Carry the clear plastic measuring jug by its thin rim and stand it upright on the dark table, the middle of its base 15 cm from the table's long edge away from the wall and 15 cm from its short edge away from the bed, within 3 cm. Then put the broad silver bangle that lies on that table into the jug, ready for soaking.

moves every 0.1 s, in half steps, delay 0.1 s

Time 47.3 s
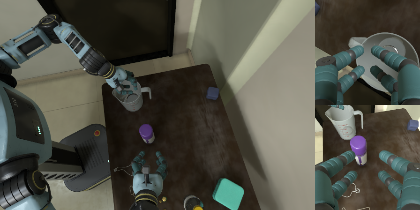C568 R491659266502564577600500497035t519474631i519525631m481526631r481475631e434663189 L467680344544590497421538451009t519513631i519487631m481487631r481512631e389649397

L497494502
hold
hold
hold
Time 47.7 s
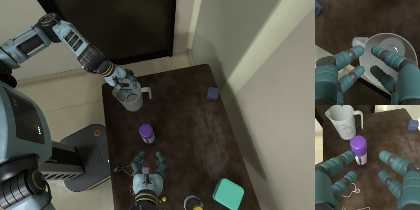C568 R491659266502564577600500497035t519474631i519525631m481526631r481475631e434663189 L467678344544590497421538451009t519513631i519487631m481487631r481512631e389648397

hold
L498500501
hold
hold
L497500502
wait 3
L493478500t500505500i500495500m500495500r500506500
L487456500t500517500i500483500m500483500r500517500
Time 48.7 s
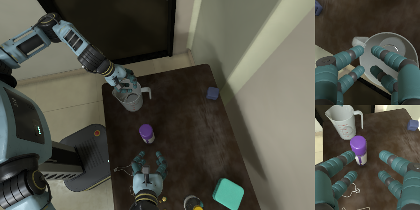C568 R491659266502564577600500497035t519474631i519525631m481526631r481475631e434663189 L467678344544590497421537451011t519514631i519486631m481487631r481513631e389648397

L483438501t500528500i500472500m500471500r500529500
L481436502t500535500i500464500m500464500r500536500
L484446502t500537500i500461500m500460500r500540500
L488458501t500525500i500471499r500529499
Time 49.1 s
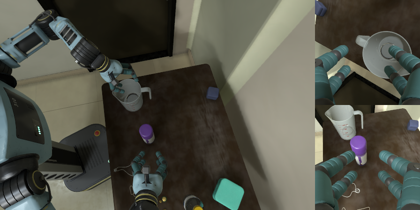C568 R491659266502564577600500497035t519474631i519525631m481526631r481475631e434663189 L465668344545589497421538451083t519551632i519451633m481451632r481549633e389644398

L493474500
Lt500505499
hold
hold
